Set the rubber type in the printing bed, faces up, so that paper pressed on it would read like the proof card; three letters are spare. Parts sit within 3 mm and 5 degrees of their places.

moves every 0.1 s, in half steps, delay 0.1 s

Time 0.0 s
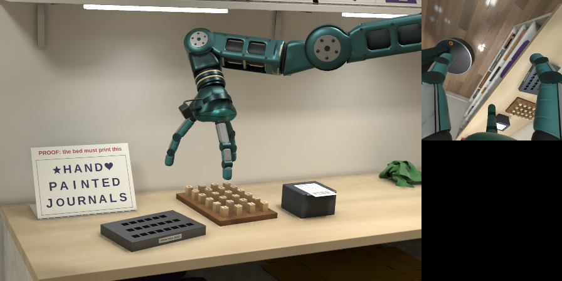C513 R506594605500600500459500591148t500416653i573542653m427542653e563532608

hold
R494502505501498506500t500506500i495497500m505497500
R484504513504496512500t500512500i490494500m510494500
R467504530509488526500i490494500m510494500
R446502550516478540500t500509500i491495500m509495500
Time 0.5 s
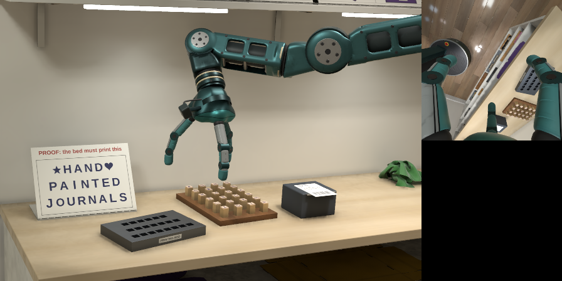C513 R503595607494600502457496590135t500424653i565538653m435538653e563533608

R438500571526464550500t500506500i491495500m509495500
R438492589540450555500t500505500i491495500m509495500
R454486597550438547500t500505500i491495500m509495500
R474482597559430534500t500507500i491495500m509495500
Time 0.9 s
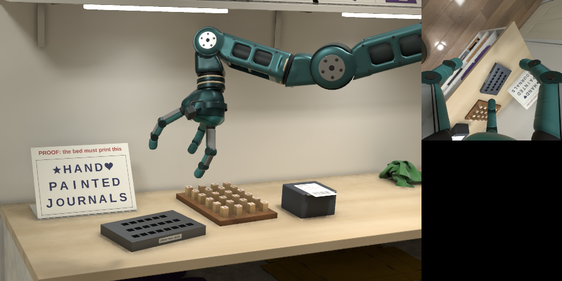C513 R489594623456589515440459569113t500433653i555532653m445532653e567541610

R498480591563426517500t500508500i490495500m509495500
R517482587568426504500t500508500i490494500m510494500
R536484584568430486500t500508500i490494500m510494500
R558486582567432474500t500508500i490494500m510494500
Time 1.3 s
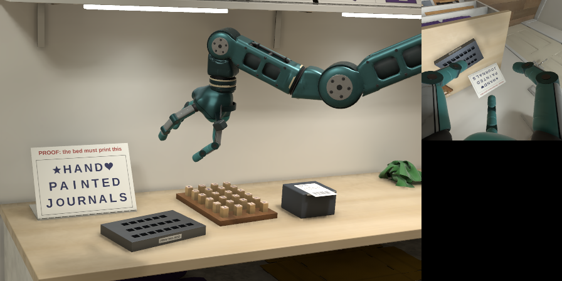C513 R489589643437574522425434504090t500442653i544525653m456526653e572551612

R578488577564436461500t500508500i490494500m510494500
R599492571556442451500t500508500i489494500m511494500
R613496562547450447500t500511500i489494500m511494500
R621502550534456448500t500512500i489493500m511493500
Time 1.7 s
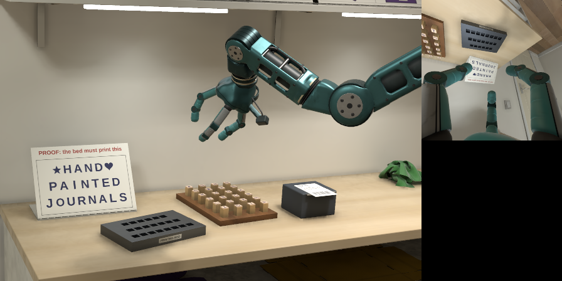C513 R507587659448581528422468446065t500452653i532519653m468519653e579560613

R626510537520462450500t500512500i489493500m511493500
R628516523508466454500t500513500i494497500m507496500
R620522513500468461500t500513499i494497499m506497499
R607526504493470468500t500513499m504498499
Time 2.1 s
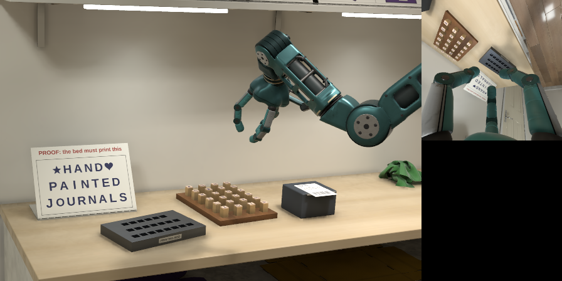C513 R534589666469592526437501423038t500467653i521512653m479512653e590571614

R582524501492474477500t500504499i493496498m507496498
R553516501493480485500t500510495i482490491m518490491
R527510499496490492500t500503500i499500500m500500501
R510504500498496496500t500506499i496497498m504497498
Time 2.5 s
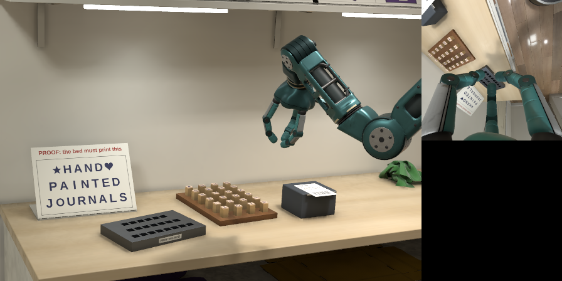C513 R550594666479596517451505413013t500479650i510506649m490506649e599578615

Rt500510497i491495495m509495495
Rt500499502i506503503m494503502
hold
B500500503
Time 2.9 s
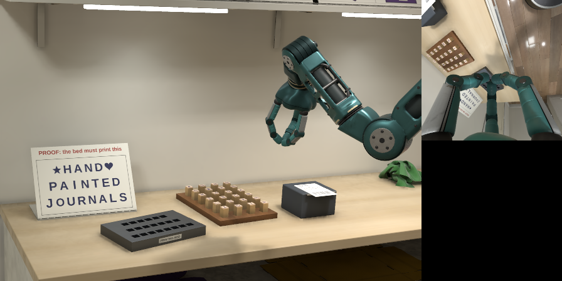C513 R550594666480597517452505412010t500484650i510506649m490506649e600578615

B499500512
B499500526
R498500496 B498500539
B497500550
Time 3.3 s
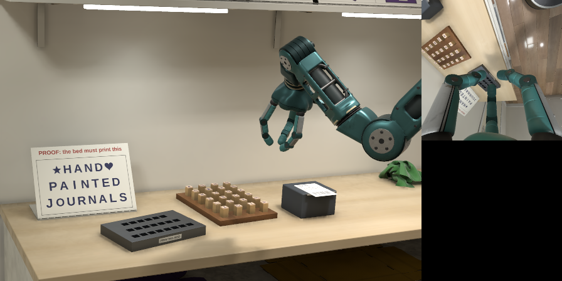C513 R546594661479597515456505410025t500479653i518510653m482510652e598578613

R498500496 B496500559
B496500567
B496500573
B496500577
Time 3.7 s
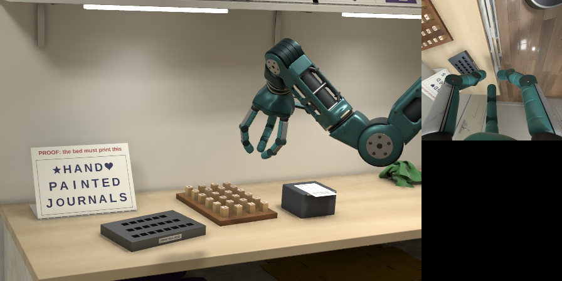C513 R534594642477597512471505405025t500479653i518510653m482510652e593578602

B496500578
B496500578
B496500576
B496500571
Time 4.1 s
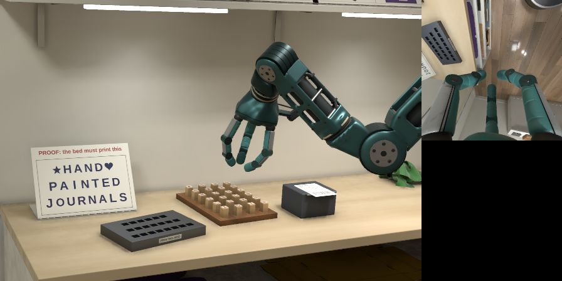C513 R521594607475597506496505400025t500479653i518510653m482510652e589578586

B496500563
B497500555
B498500544
B498500532
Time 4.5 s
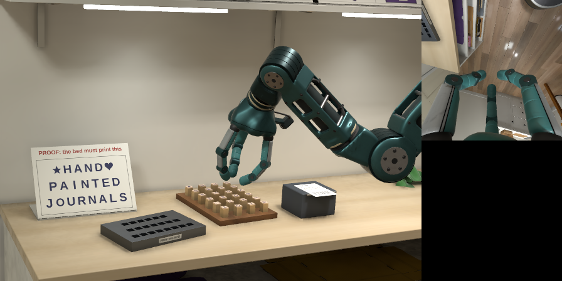C513 R518594582474597501514505401025t500479653i518510653m482510652e588578572

B498500520
R500500503 B500500508
R502500504 B507500501
R499500504 B517500499
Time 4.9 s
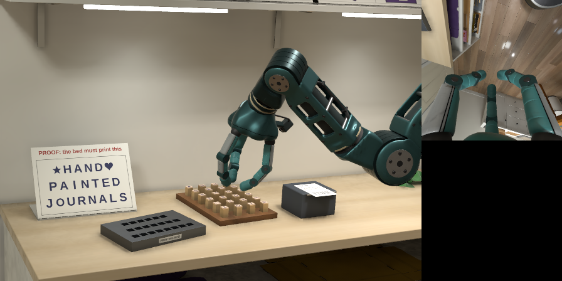C513 R518594575474597500519505402025t500479653i518510653m482510652e588578568

B528500499
R489504505498500499500 B539500498
B549500498
B556500499
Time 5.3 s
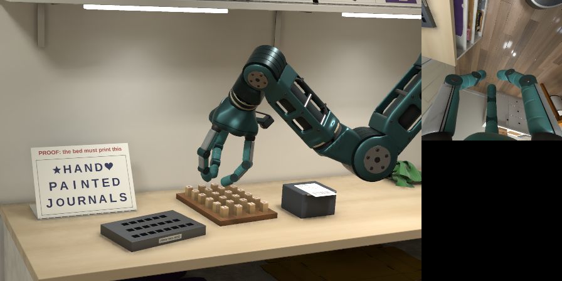C513 R506594581474596500519505402025t500479653i518510653m482510652e579578573

B562500499
B565500499
B568500499
B567500500
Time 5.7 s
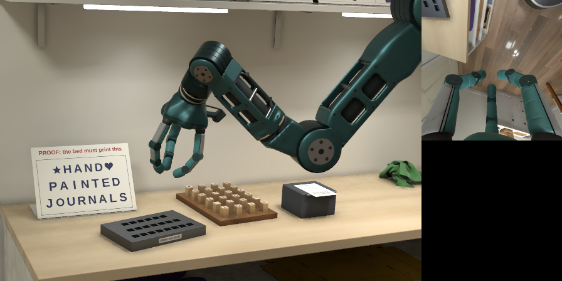C513 R482594593474597500519505402025t500479653i518510653m482510652e555578584

B565500500
B560500500
R504498498 B555500500
B546500500
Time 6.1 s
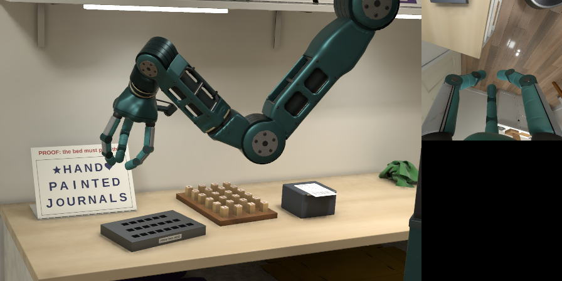C513 R457594605474597499519504402025t500479653i518510653m482510652e531578596

B537500500
B526500500
B514500500
B504500498
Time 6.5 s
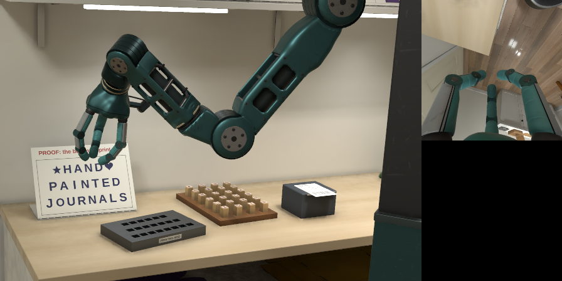C513 R444594612474597499519504402025t500479653i518510653m482510652e516578603

B500500490
B499500478
R500500503 B500500464
B500500453
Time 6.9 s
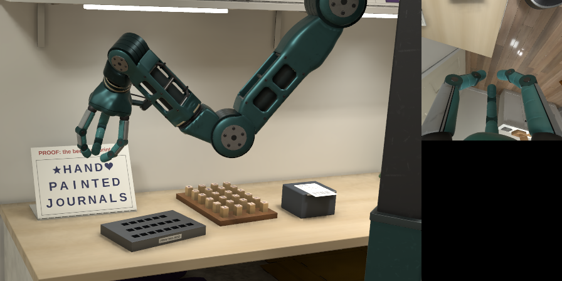C513 R445594617474597501514505401025t500479653i518510653m482510652e515578606

B500500443
R500500503 B500500434
R504498501 B500500428
B500500424
